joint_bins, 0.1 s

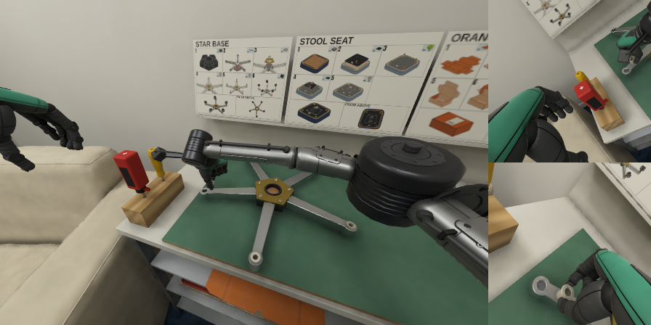R joints 106 2 -96 74 56 -77 79, 611 108 83, 4 -2 -100, 100 -3 4, 5, tips 16 32 124, 16 59 125, 6 46 63, -10 43 56, -22 42 51. L joints 134 88 -88 113 96 -85 15, 461 365 283, -1 0 -100, -98 20 1, 62, tips 15 -8 124, 21 -85 126, 4 -85 125, -12 -86 122, -27 -88 109. Torso joints 172. Base. Head 0 20. Camera 192 1 434, 84 0 -54, 0 -100 0

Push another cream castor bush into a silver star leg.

122 122 132 120 123 130 122 0 128 128 128 128 128 128 128 128 128 128 128 128 128 128 128 128 128 128 128 128 128 128 164 128 128 128 128 128 128 128 128 128 128 128 128 128 128 128 128 128 128 128 128 128
